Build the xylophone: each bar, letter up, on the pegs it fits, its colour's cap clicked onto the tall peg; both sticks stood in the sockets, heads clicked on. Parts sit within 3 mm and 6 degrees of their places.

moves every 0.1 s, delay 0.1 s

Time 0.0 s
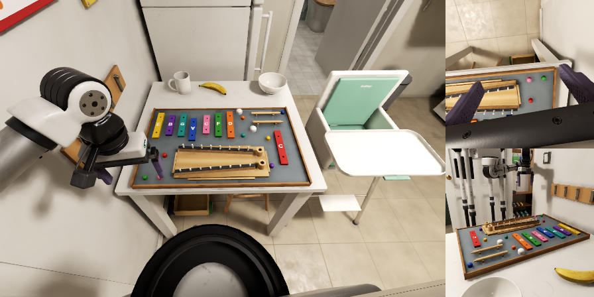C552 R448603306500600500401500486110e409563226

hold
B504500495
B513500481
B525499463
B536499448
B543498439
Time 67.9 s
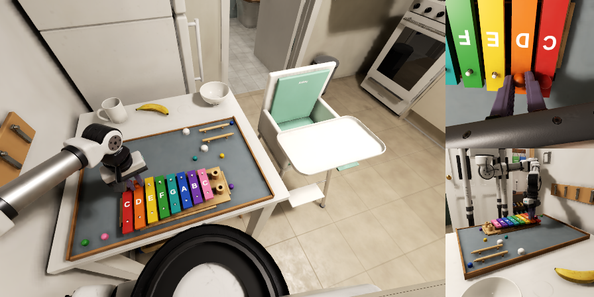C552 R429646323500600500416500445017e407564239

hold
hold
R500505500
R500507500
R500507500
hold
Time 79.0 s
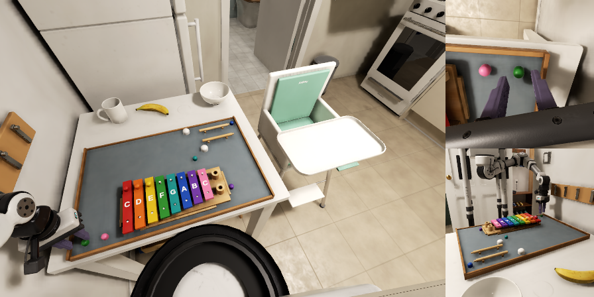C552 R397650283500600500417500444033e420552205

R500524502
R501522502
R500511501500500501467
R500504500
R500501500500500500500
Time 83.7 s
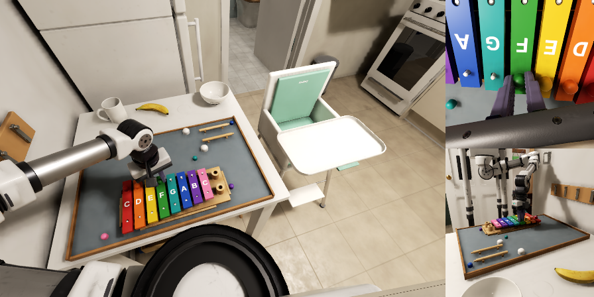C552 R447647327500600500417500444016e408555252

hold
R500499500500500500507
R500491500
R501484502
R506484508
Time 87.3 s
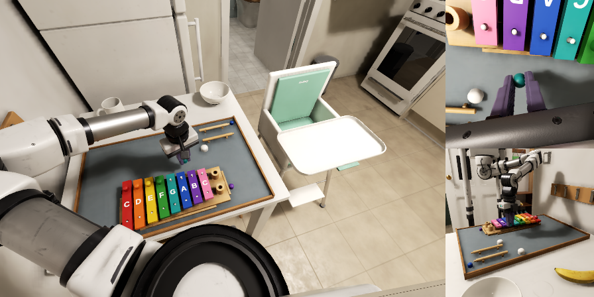C552 R464643344500600501418501443016e413555275

R480491466
R487499477
R494503488
hold
hold
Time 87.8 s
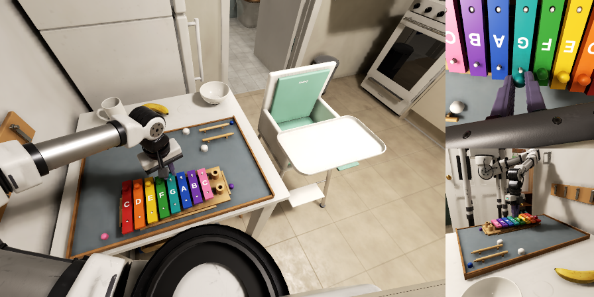C552 R456639329500600500418500443016e410550256

hold
R500508501
R499515501
R499515501
R500511500
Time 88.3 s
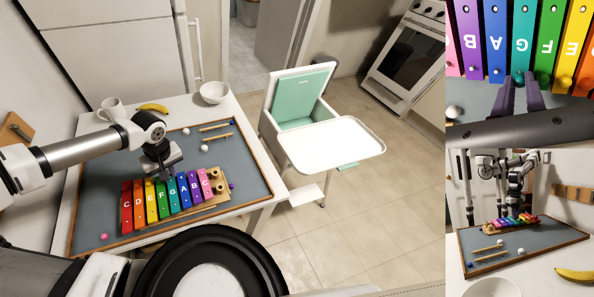C552 R455643329500600500418500443016e410552257

R500507500
R500506500
R500505500
R500502500
R500501500
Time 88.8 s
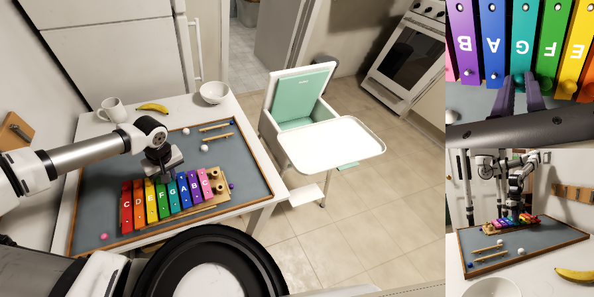C552 R455646329500600500418500443016e409554259

hold
hold
R500504500
R500507500
R500507500
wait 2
R500503500
R500501500500500500510
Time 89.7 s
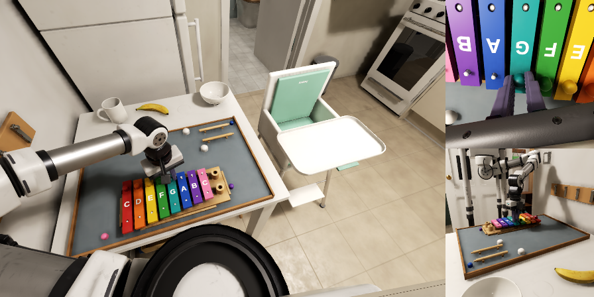C552 R455647329500600500418500443016e409554259

R500500500500500500508
hold
hold
R500498501500500500507
R500491501
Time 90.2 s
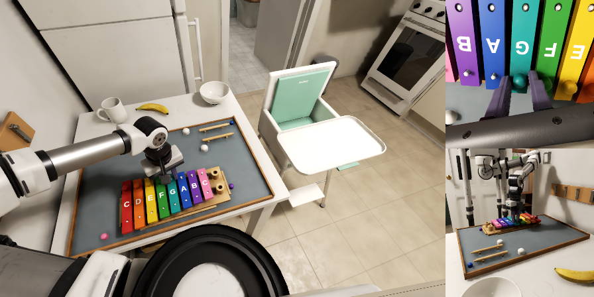C552 R455646329500600500418500443024e409554258

R501483502500499500500
R508483511500496500500
R516489523500492500500
R527496538500487500500
R534500549500481500500
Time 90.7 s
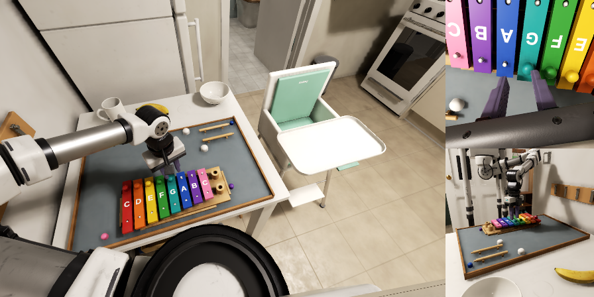C552 R458640334500600500421500438033e411551263

R538502555500476500500
R539504556500473500500
R539505557500471500500
R539505557501469500500
R539505557501468500500
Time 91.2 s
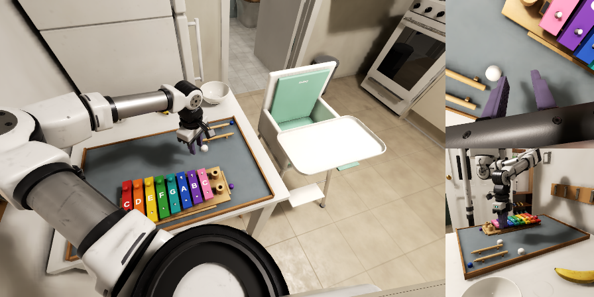C552 R478641361500600499454499411033e422555295

R539505556501468501500
R539506556501470500500
R538506556501472500500
R536507554501476500500
R534509550501480500500
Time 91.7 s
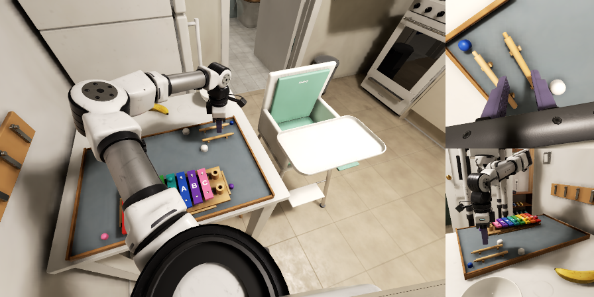C552 R498644390500600499507499400033e445562321

R525511538501486500500
R516512525501491501500
R506508513
R502503505501499500500
hold
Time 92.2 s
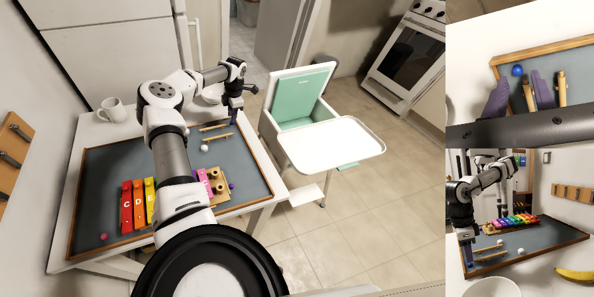C552 R510649407500600500530500405033e465570332

hold
R499500500
hold
R499500500
hold
R499500500
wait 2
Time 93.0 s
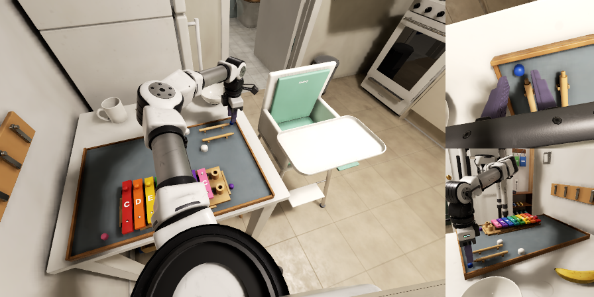C552 R510649407500600500530500405033e464570332

hold
R500513500
R501523501
R501522500
R500512500500500500467
hold
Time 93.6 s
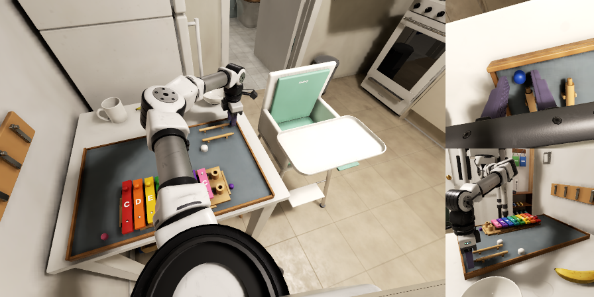C552 R510656407500600500530500404033e465574332

R500501500
hold
hold
hold
R500498500
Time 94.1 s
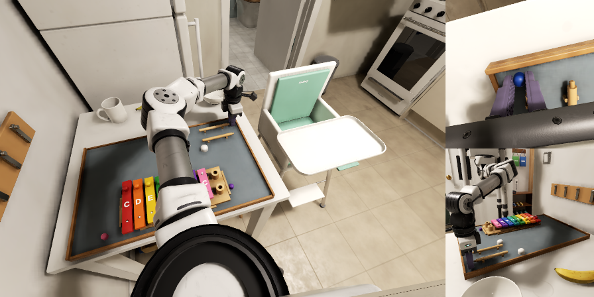C552 R510657408500600500530500404017e465575332

R500490500
R498481497
R491475485
R482475471
R475479458
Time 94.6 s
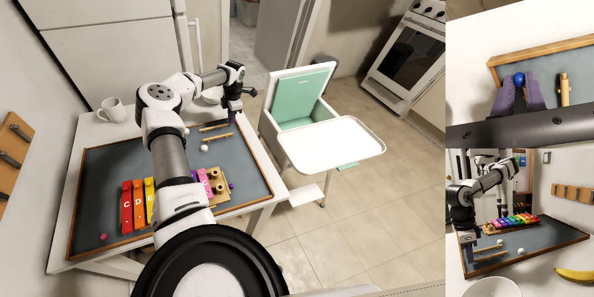C552 R509650405500600501530501404017e461570331

R471484451
R468489447
R467491446
R468493445
R468493445
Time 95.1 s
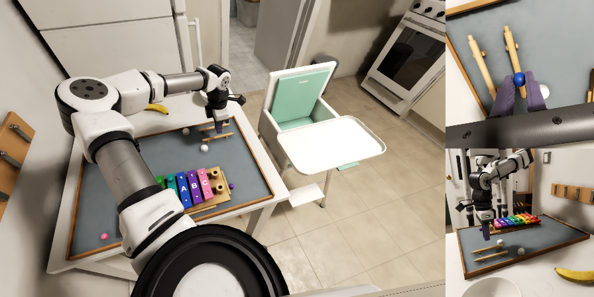C552 R494642381500600501530501404017e438557314

R468493445
R468493445e467488449
R468493445e466499445
R468493446
R469496449
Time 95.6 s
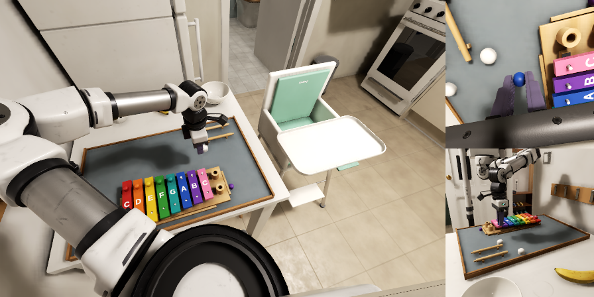C552 R477639352500600501530501404017e420551288

R472499453499499500500e479509446
R479503464e483515457
R486506477e490510472
R493505489
hold
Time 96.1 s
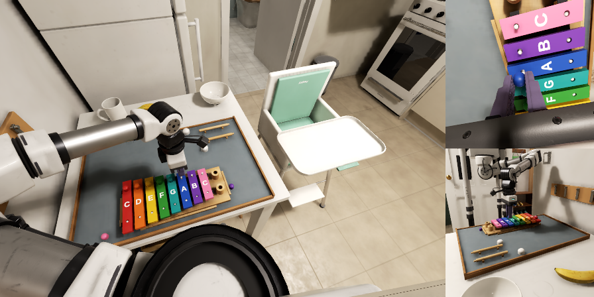C552 R464639331500600500530500405017e410554263

hold
hold
R499507500
R499515500
R499516501
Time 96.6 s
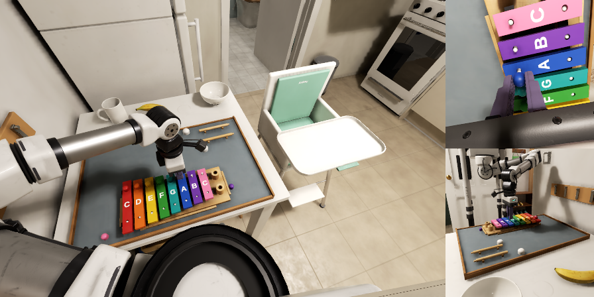C552 R464641331500600500530500405017e410554264

R500511501
R500507500
R500506500
R500504500
R500502500
